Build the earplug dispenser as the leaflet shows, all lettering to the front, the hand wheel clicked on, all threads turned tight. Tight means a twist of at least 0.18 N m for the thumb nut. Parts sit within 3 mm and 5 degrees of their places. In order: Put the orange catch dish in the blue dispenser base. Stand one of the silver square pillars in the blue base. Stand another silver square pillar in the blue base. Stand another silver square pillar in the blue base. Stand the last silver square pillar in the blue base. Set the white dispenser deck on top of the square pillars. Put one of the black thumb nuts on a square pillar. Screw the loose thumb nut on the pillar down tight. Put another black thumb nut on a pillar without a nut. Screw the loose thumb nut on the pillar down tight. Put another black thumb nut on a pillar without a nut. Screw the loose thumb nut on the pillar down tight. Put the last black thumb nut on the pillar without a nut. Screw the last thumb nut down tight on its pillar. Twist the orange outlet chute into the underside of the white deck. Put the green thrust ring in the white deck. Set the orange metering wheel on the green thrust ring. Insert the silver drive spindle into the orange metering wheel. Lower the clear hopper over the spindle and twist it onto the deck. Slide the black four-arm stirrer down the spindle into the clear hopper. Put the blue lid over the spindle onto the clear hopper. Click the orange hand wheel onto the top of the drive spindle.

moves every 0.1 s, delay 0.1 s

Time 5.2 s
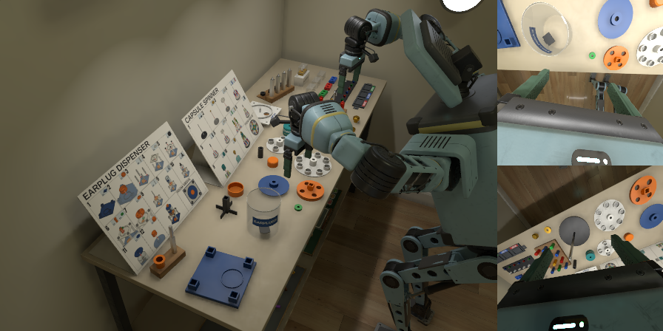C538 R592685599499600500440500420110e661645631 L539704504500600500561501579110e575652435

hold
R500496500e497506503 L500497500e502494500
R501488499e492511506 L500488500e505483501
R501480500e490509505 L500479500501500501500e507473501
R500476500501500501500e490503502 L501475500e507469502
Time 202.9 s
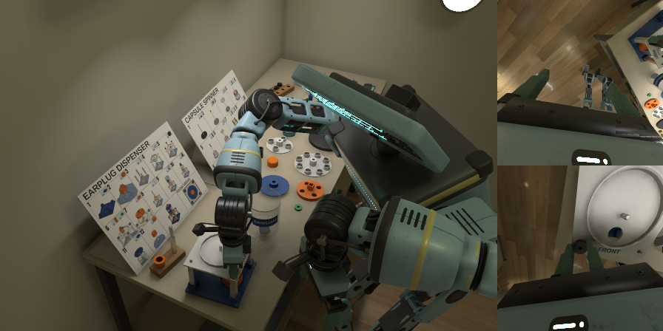C538 R492725420500600499514501599024e509646491 L534675366500600500476500597110e605618335

R500500500500551500500
R500500500500551500500
R500499500501552500500
R500499500501552500500
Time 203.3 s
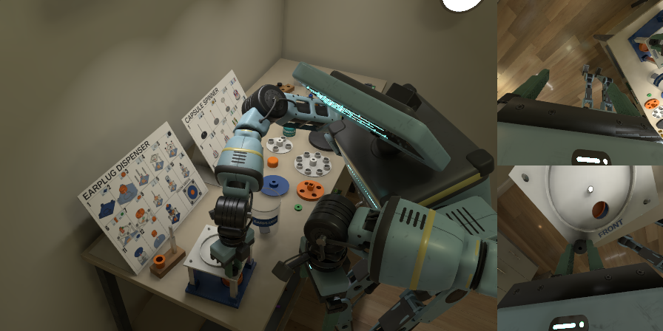C538 R492725420500600499573501569024e511642489 L534675366500600500476500597110e605618335

R500499500500548500510
R501499500500530500500
R500499500500511500500
R500500500
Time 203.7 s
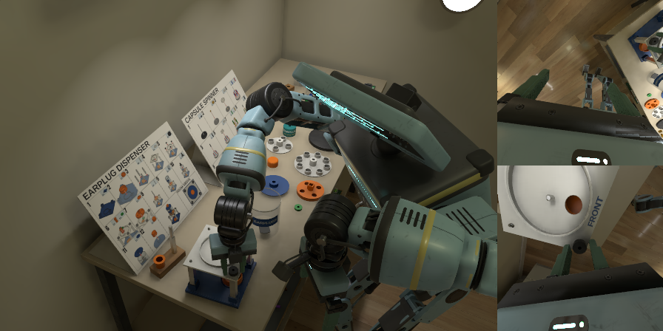C538 R492725420500600500598500519034e514638487 L534675366500600500476500597110e605618335

R500500500500496500500
R500500500500478500500
R500500500500459500500
R500501501500450500500e493509506
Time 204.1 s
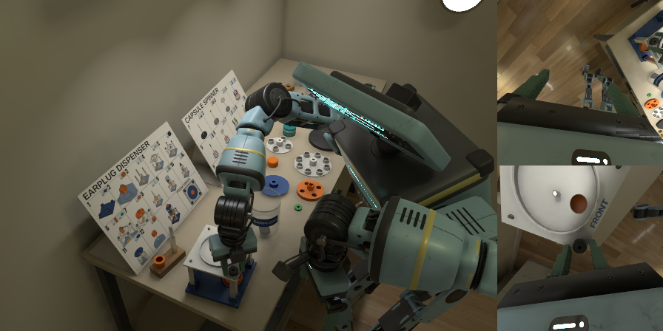C538 R492725420499600500592501540034e513639487 L534675366500600500476500597110e605618335

R500501500500448500500
R500500500500448500500
R500500500500449500500
R500500500500449500500
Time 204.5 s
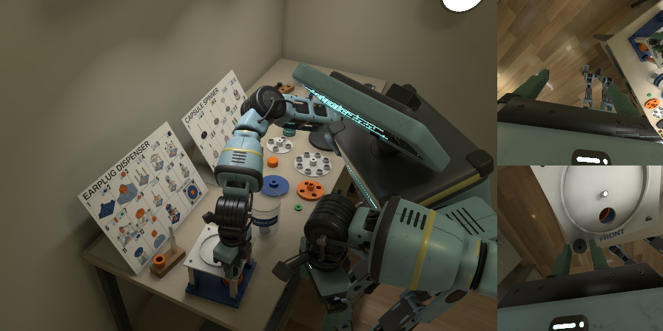C538 R492725420500600500529501596034e509645491 L534675366500600500476500597110e605618335

R500500500500448500500
R500500500500448500500
R500501500500448500500e496508503
R500501500500448500500
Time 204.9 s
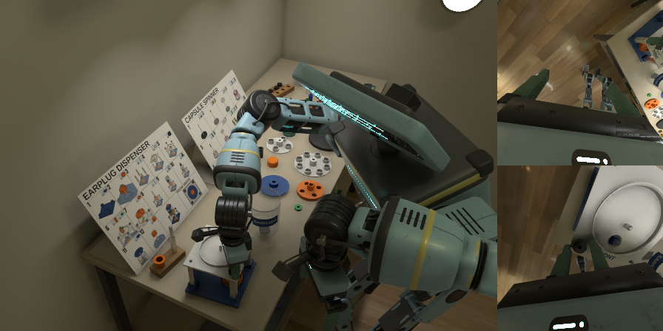C538 R492725420500600499462500593034e507648493 L534675366500600500476500597110e605618335

R500500500500448500500
R500501500500448500500
R500499500500449500500
R500500500500449500500
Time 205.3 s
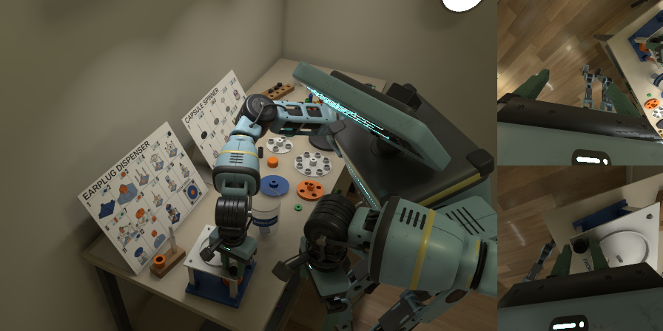C538 R492725420500600500408500539034e506652494 L534675366500600500476500597110e605617335

R500500500500449500500
R500500500500448500500e498506501
R500500500500448500500
R500500500500448499500
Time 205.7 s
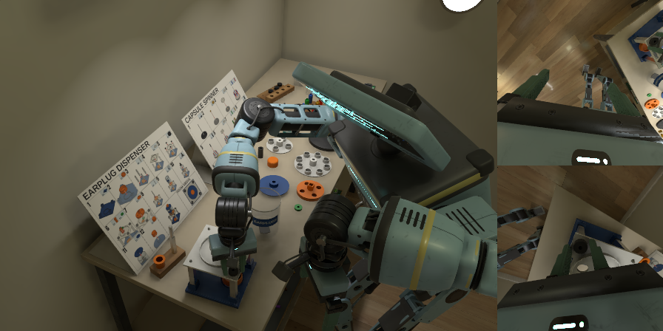C538 R492725420500600500411500455034e504657495 L534675366500600500476500597110e605618335

R500501500500448499500
R500500500500448500500
R500500500500448500500e499504500
R501500500500449500500
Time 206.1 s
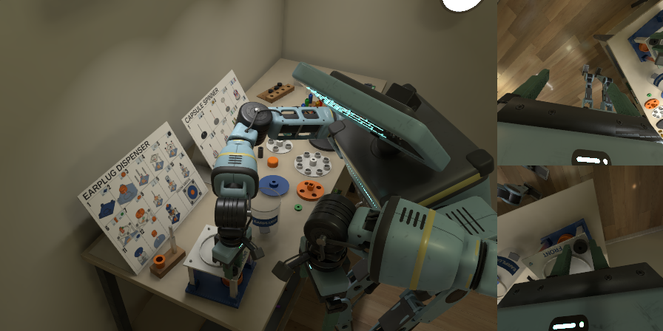C538 R492725420500600500468500405034e503660495 L534675366500600500476500597110e605618335

R500500500500452500500
R500500500500470500500
R500500500500489500500
hold
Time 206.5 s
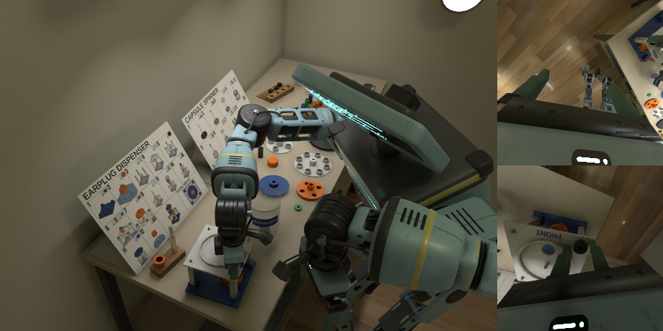C538 R492725420500600500513500401034e503661496 L534675366500600500476500597110e605618335

R500500500500500500480
hold
hold
hold
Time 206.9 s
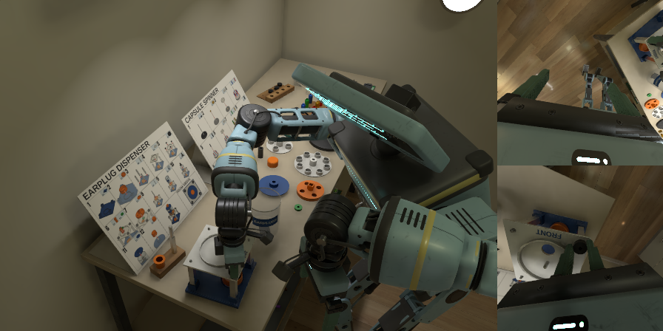C538 R492725420500600500513500401025e503661496 L534675366500600500476500597110e605618335

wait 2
R500500500500522500500
R500500500500543500500e502492500
R500500500500551500500
R500500500500552500500
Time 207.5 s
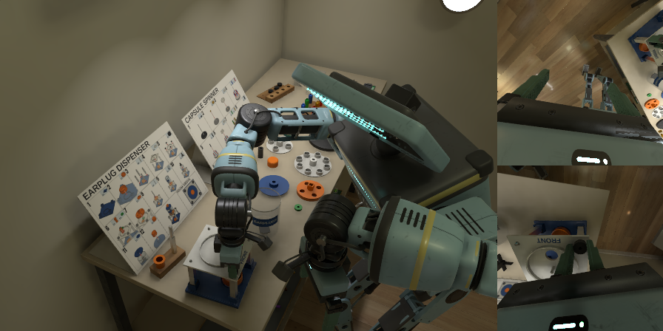C538 R492725420500600500473500404025e504659495 L534675366500600500476500597110e605617335

R500501500500552500500
R500500500500552500500
R500500501500552500500e502491499
R500500501500552500500
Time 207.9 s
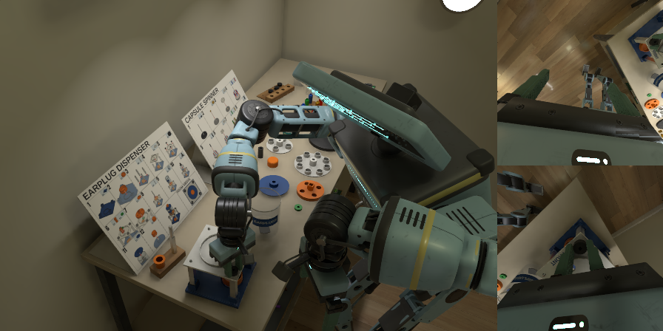C538 R492725420500600499413500450025e504656495 L534675366500600500476500597110e605617335

R500500500501552500500
R500500500501552500500
R500500500500552500500
R500500501500552500500e504489497
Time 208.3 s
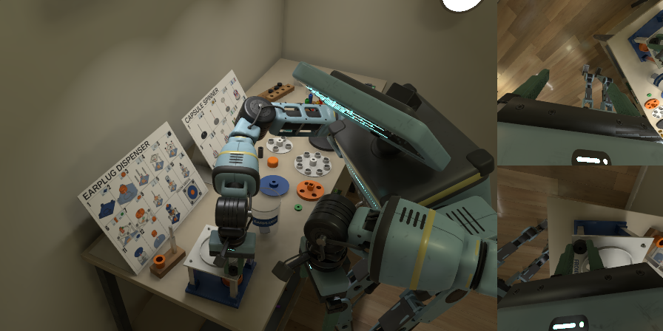C538 R492725420500600499401500515025e505654494 L534675366500600500476500597110e605617335

R500500500500552500500
R500500500500552500500
R500500500500551500500
R500500500500552499500
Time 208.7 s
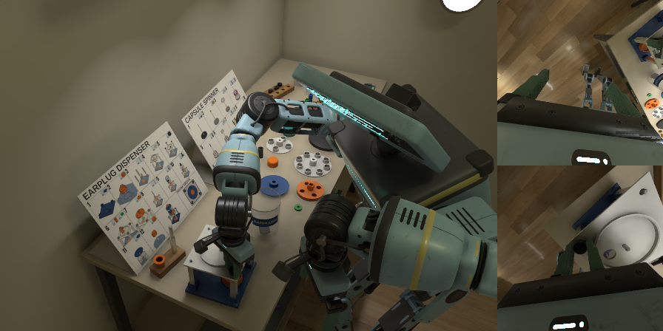C538 R492725420499600499440500580025e507650493 L534675366500600500476500597110e605618335

R500500500500552499500e505490494
R501500500501552500500
R501500500501552500500
R500500500500552500500
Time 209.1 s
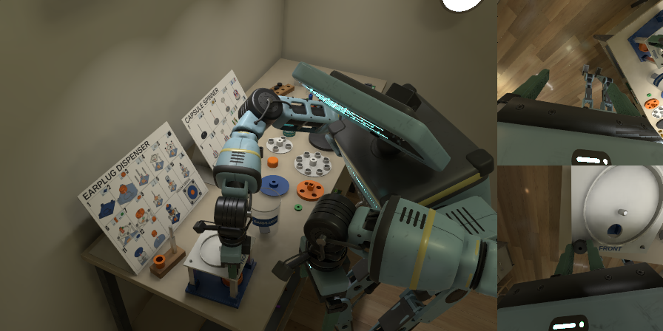C538 R492725420499600500523501597025e509645491 L534675366500600500476500597110e605617335

R500500500500551500500
R500500500500551500500
R500500500500552500500e510487490
R500500500500549499510
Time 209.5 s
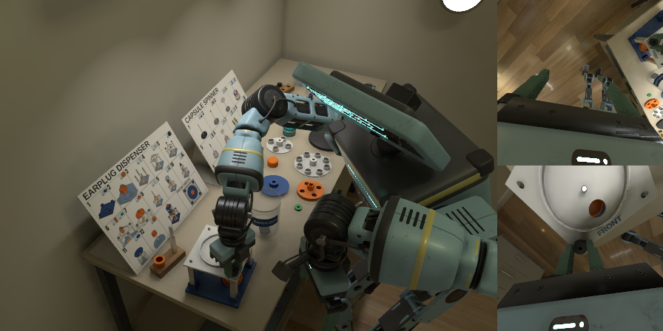C538 R492725420499600499584501554025e513640488 L534675366500600500476500597110e605618335

R500500500501531499509
hold
R500500500500501500500
R501500500500496500500
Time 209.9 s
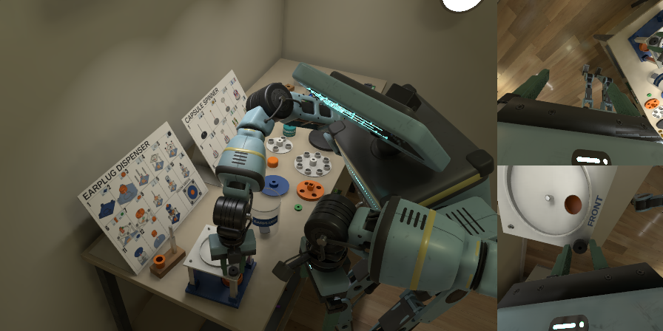C538 R492725420500600500598500519034e514639486 L534675366500600500476500597110e605618335

R501500500500478500500
R500500500500459500500
R499500501500450500500
R499500500499448500500
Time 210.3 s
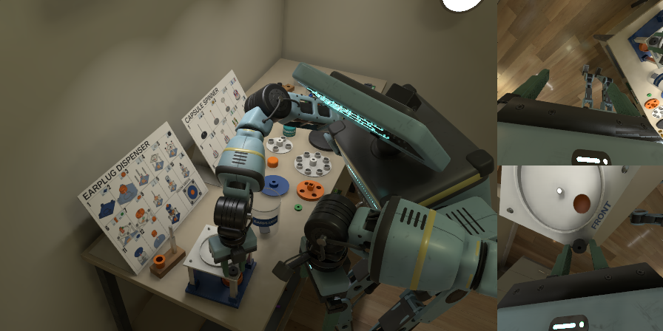C538 R492725420500600500583500556034e512642489 L534675366500600500476500597110e605618335

R500500500499448500500
R500500500500449500500
R500501500500448501500
R500501500500448501500
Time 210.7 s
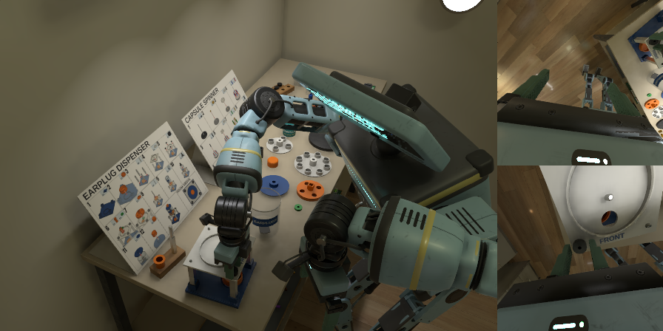C538 R492725420500600500529500596034e509646491 L534675366500600500476500597110e605618335

R500500500500448500500e496508504
R500500500500449500500
R500500500500448500500
R500500500500448500500
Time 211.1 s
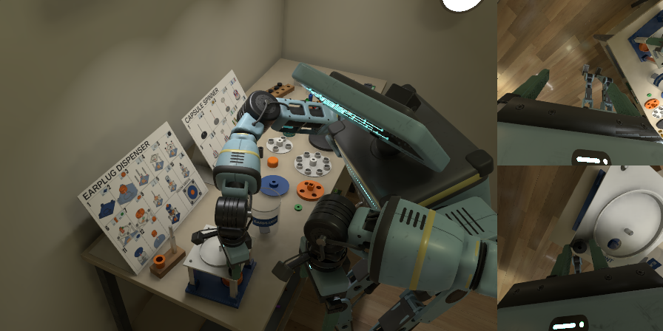C538 R492725420499600500445500584034e506651493 L534675366500600500476500597110e605618335

R500500500500448500500
R500500500500448500500
R501500500500449500500e498505502
R500500500500449500500
